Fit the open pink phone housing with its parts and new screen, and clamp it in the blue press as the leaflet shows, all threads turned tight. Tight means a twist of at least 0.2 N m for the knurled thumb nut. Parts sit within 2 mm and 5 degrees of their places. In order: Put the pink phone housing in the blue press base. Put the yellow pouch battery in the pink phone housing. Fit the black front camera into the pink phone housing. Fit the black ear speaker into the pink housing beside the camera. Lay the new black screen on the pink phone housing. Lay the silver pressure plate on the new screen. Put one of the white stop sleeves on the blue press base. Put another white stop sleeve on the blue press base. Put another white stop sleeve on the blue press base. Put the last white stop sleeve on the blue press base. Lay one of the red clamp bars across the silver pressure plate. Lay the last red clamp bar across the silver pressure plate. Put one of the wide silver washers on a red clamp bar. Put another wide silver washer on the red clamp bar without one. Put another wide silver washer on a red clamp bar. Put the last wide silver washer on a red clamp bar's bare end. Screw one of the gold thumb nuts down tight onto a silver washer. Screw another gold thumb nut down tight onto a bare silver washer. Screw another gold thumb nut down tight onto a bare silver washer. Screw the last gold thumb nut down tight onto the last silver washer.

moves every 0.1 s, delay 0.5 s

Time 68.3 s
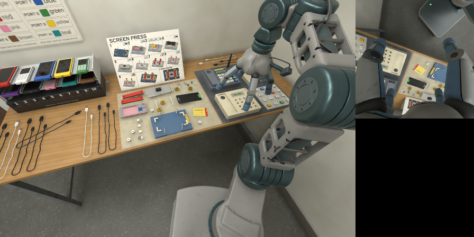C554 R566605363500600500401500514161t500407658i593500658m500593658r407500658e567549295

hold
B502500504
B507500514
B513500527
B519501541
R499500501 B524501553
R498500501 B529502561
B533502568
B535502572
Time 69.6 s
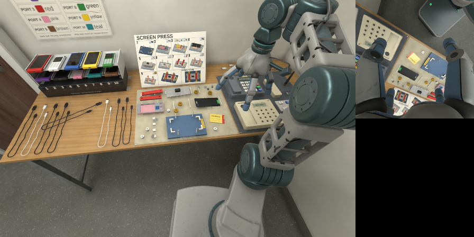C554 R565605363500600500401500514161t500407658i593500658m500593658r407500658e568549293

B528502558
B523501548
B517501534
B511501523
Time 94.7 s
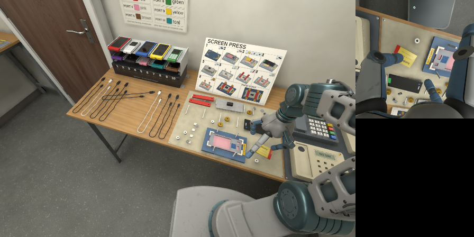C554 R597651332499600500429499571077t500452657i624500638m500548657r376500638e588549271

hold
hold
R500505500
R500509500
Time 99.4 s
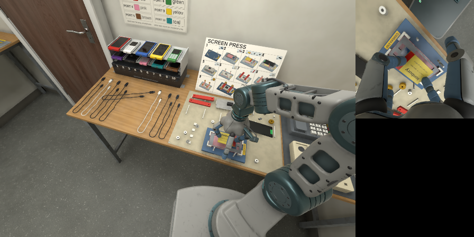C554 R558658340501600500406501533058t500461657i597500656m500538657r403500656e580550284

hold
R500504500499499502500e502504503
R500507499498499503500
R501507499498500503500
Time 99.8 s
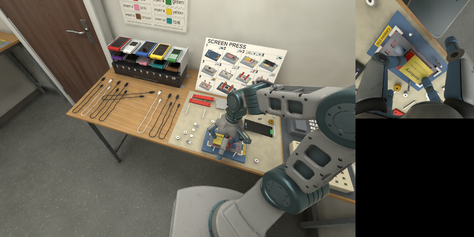C554 R555661340500600501406500533058t500461657i597500656m500538657r403500656e577550289

R500506501
R499505501
R500504499
R501502500
R502502501
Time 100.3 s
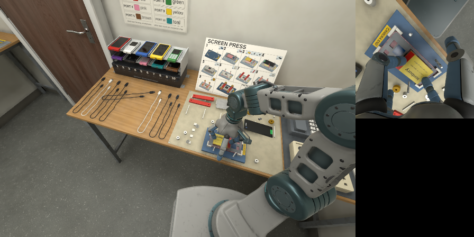C554 R555663340498600499405499532058t500461657i597500656m500538657r403500656e577551290

R503502501
R503500501500500499500
R501500501502500498500
R500500500503500497500
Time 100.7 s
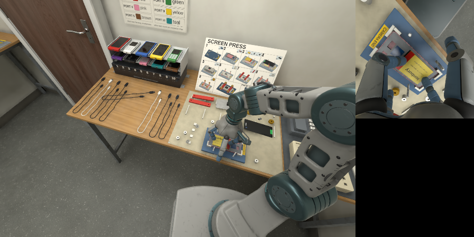C554 R555665340497600498405497532058t500461657i597500656m500538657r403500656e577552291

R499500500
R499500500
R499500500500500499500
R499500500
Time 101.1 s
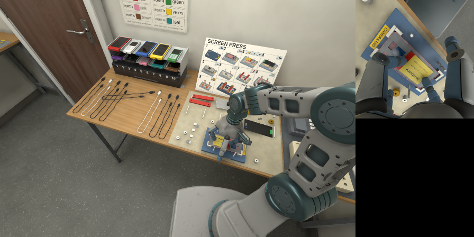C554 R556666340497600498405498532058t500461657i597500656m500538658r403500656e577552292

hold
hold
Rt500508498
Rt500505499i507500496m500490497r493500497
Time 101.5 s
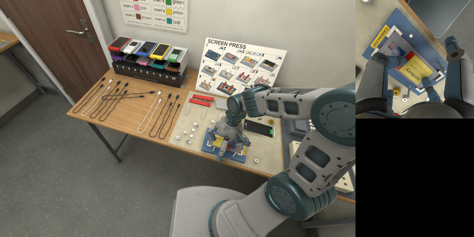C554 R556666340500600501405499532058t500461657i597500656m500538657r403500656e577552291

Rt500498500i518500489m500500499r485500492
Rt500494500i519500488m500506500r477500485
Rt500494500i515500490m500508500r481500486
Ri511500491
Ri508500493r493500494
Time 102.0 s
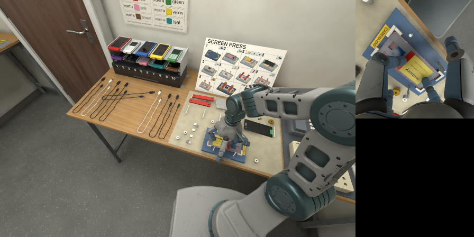C554 R555666340500600501405500532058t500461657i597500656m500538657r403500656e576552291

Ri506500495
R500499500i502500498
R500493500i501500500
R500487500i501500499
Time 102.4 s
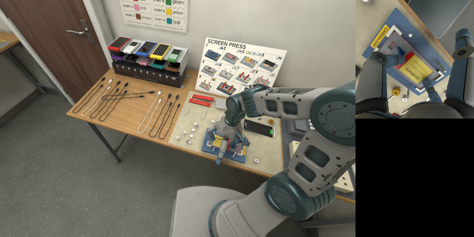C554 R555666340500600501405500532068t500456657i616500644m500543657r381500642e576552291

R500490500
R500496500
hold
hold
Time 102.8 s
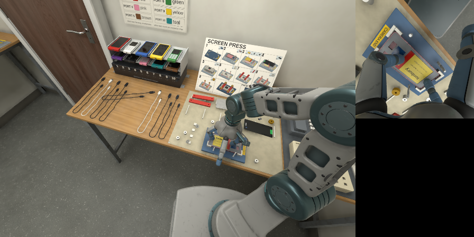C554 R555665340500600501405500532072t500455657i623500639m500545657r376500638e576552291

R505494503500502500500t500505500m500495500
R512488508500505500500t500511500m500489500
R524486516500514500500t500511500m500489500
R536487524499524500500t500511500m500489500
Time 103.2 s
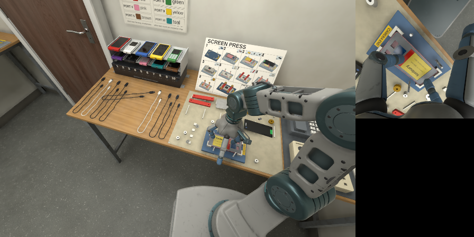C554 R555662340500600501405500532072t500455657i624500638m500545657r376500638e578551288

R547490532499532500500t500511500m500489500
R553492536500535500500t500511500m500489500
R556495537500533500500t500511500m500488500
R557496538501529500500t500510500m500489500
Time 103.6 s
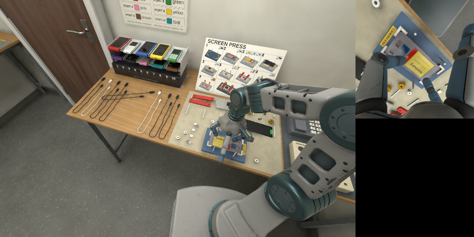C554 R559659342500600501407500537058t500462657i624500638m500539657r376500638e579551288

R557499538501520500500t500502499i499500501m500495498r501500501
R557501538501512499500t500503500i500500499m500496500r500500501
R556503538500505499500t500502499i499500500m500497498e522522533
R553504537t500506498i497500503m500492497r504500504
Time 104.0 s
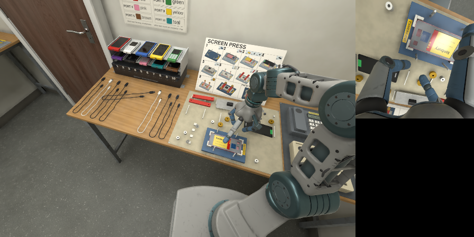C554 R578655356500600500433500574032t500476657i624500638m500526657r376500638e582552293

R547507532501500499500t500499500i501500500m500499500r500500499
R538509527t500502499i499500501m500496499r501500501
R526510520t500498501i501500499m500503501r498500498
R517510513t500503499i498500502m500497498r501500500
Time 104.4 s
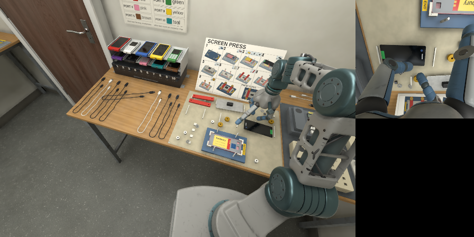C554 R602654371499600499455500589018t500482657i623500638m500518657r376500638e589557306

R507506506t500499502i502500499m500502502r499500499
R501502502t500499500i501500500m500499500r501500500
Rt500503499i498500502m500494498r505500504
Rt500501500i501500499m500501500r499500499
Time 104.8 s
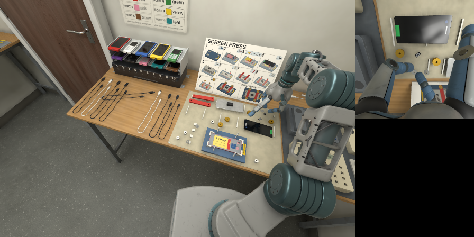C554 R621657383499600499456501590011t500484656i623500639m500514655r377500639e598568318

Rt500504499i499500501m500496499r501500501
Rt500497501i502500498m500505502r496500497
Rt500497501m500504502
R500504500
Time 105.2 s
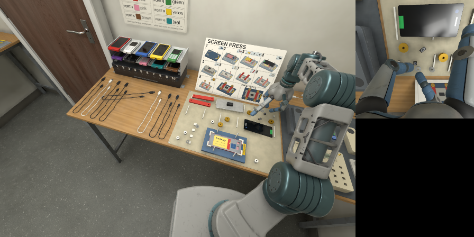C554 R624659386500600500455500590012t500484657i623500639m500515656r378500639e600571322

R500510500500499500500t500499501
R500516500500498501500
R500519500
R501517500500499500500
R500512500
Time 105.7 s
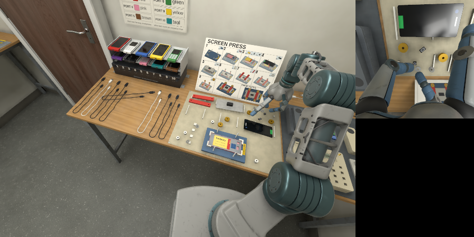C554 R624660386500600500455500589013t500484657i624500638m500515656r376500638e600571322

R499506501
hold
hold
Rt500505500m500496501
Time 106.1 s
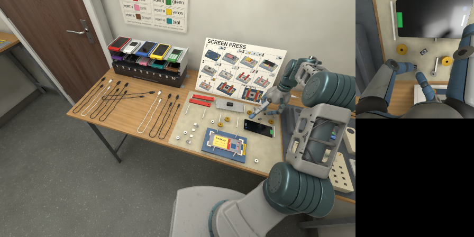C554 R624666386499600500454500589014t500483657i624500638m500516657r376500638e601573323

hold
Rt500505500m500496500
Rt500505500m500494500
Rt500505500m500494500
Rt500503499m500496498
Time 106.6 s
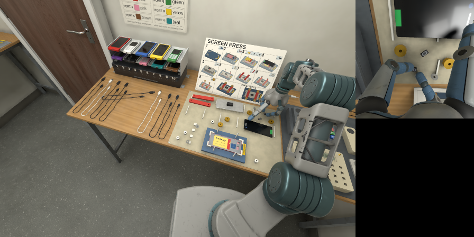C554 R624669386500600500453500588014t500483657i624500638m500516657r376500638e601574324

Rt500509495i498500502m500488493r503500502
Rt500513492i494500505m500481488r506500505
Rt500514492i493500506m500479487r507500506
Ri493500506r507500505
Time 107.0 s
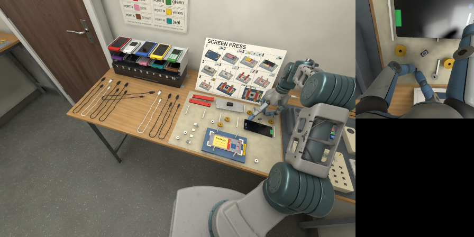C554 R624669386500600500453500588005t500489658i624500638m500512658r376500638e601574324

Ri493500505r507500505
Ri493500505r507500505
Ri493500505r507500505
Ri493500505r507500505
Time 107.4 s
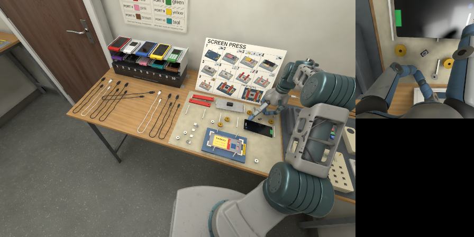C554 R624669386500600500453500588000t500493657i622500640m500508657r378500640e601574324

R500498499i493500505r507500504
R500493499i494500504r507500504
R497486497i497500501r508500504
R494480494i500500499r507500504
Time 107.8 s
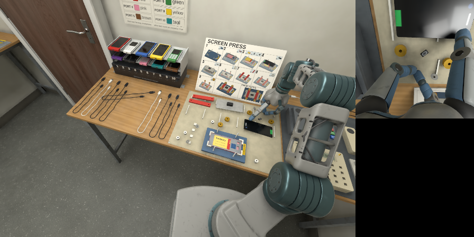C554 R624668386500600500453500588000t500493657i613500647m500508657r386500646e601574324

R488478489i500500499r506500503
R482478483i495500502
R475480476i493500504
R469482470
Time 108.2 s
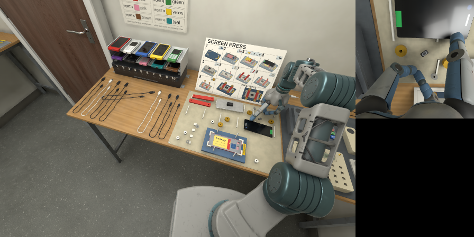C554 R624667385500600500453500588000t500493657i606500652m500509657r395500652e601573324

R464486464500501500500
R459490460
R456494457499501501500
R455499456499501501500
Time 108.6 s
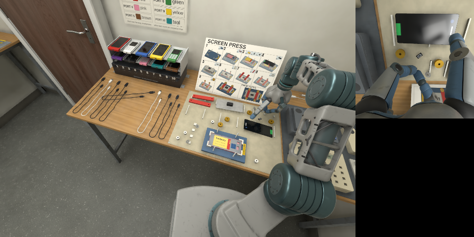C554 R619659381500600500453500588000t500493657i604500652m500509657r402500655e598567318

R455503457
R456507458
R460511462
R467514469
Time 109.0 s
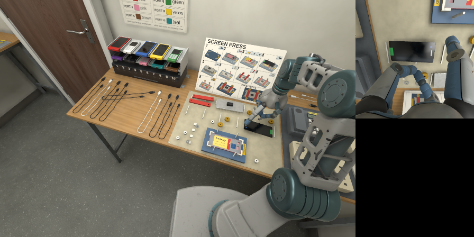C554 R605653367501600501454499589000t500493657i598500656m500509657r402500655e591557303

R476515478499501501500
R486515487
R493512493
hold
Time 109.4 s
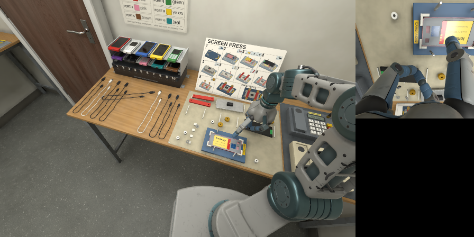C554 R586654349501600501455499589000t500493657i598500656m500509657r402500655e585551287

hold
hold
hold
R500504500505499503500
